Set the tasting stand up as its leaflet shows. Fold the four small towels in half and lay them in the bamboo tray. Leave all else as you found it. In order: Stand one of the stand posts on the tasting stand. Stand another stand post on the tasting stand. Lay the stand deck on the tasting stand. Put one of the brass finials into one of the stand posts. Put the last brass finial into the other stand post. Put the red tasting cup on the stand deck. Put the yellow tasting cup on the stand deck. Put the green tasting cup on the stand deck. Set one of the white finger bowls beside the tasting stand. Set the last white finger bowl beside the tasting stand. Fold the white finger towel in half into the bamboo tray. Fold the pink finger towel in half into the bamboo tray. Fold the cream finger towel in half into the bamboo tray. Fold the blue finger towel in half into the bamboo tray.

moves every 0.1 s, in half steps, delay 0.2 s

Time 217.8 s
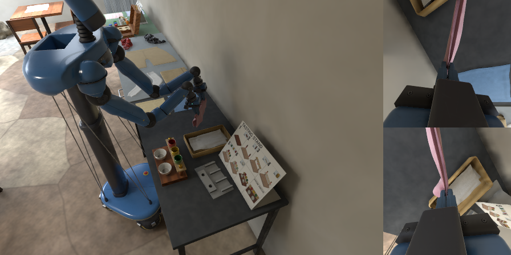C543 R499759553527596502592475470005e422728509 L513759594524597492408525531007e426732591

B491515427
B491514430
B492513436
L499498502500500500500 B492512443
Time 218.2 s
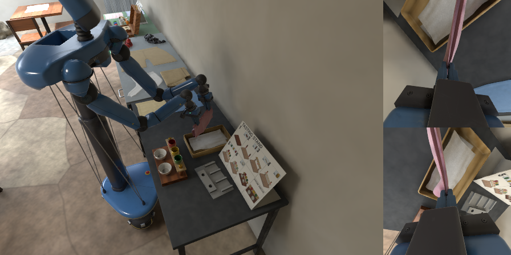C543 R497759527526596496583475450005e411728502 L520759564521597487417525551007e434732580

B493510451
B495508461
B497505473
B498503484
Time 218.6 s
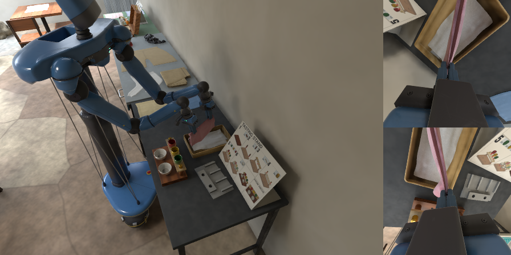C543 R492758511526596492574475438005e403728498 L520758543519597484426525563007e438732573

hold
hold
hold
hold
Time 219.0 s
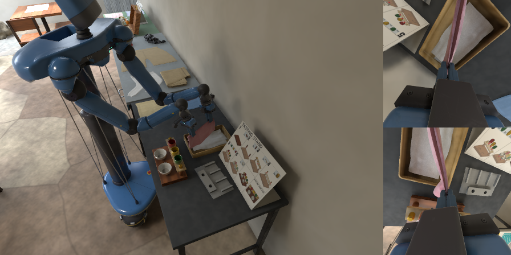C543 R491759507525596491572475436005e402728498 L520759539518597483428525565007e438732571

hold
hold
hold
hold
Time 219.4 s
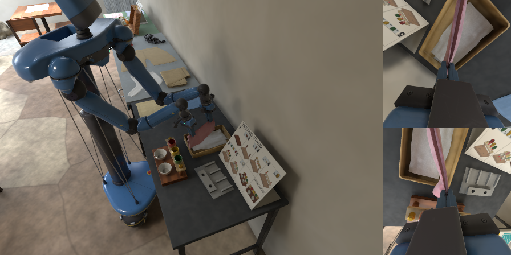C543 R491759507525596491572475436005e402728498 L520758539518597483428525565007e438732571

hold
hold
hold
hold
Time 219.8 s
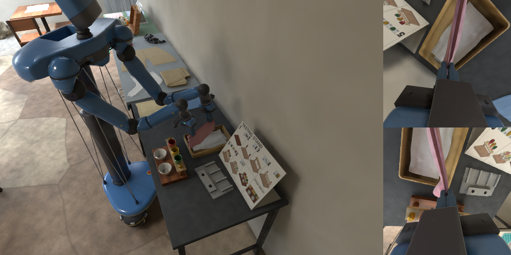C543 R491759507525596491572475436005e402728498 L520759539518597483428525565007e438732571

hold
hold
hold
hold
hold
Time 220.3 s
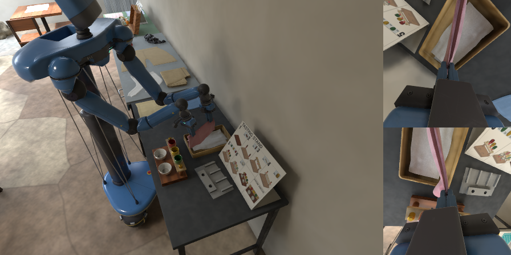C543 R491759507525596491572475436005e402728498 L520758539518597483428525565007e438732571

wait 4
R502500501500504500500 L506500496500504500500
R506500500501508498500 L512500491500508500500
R511500500501512498500 L521500484501514498500
R515500501501516498500 L529500479501518498500
R516500502501520496500 L534500476498520499500
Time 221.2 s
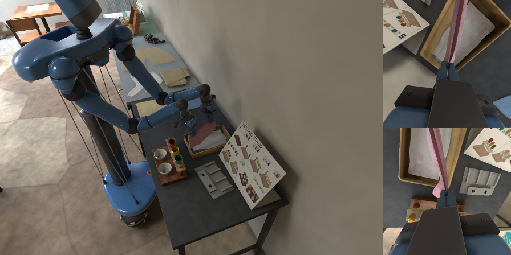C543 R492759507525596490569475432005e403727498 L522759537518597482432525569007e441730570

R518502502502522494500 L535500474498522499500
R519500501499522496500 L535500474499522497500
R517500500499522496500 L533500474499522497500
R516500502501522496500 L536500473498522499500
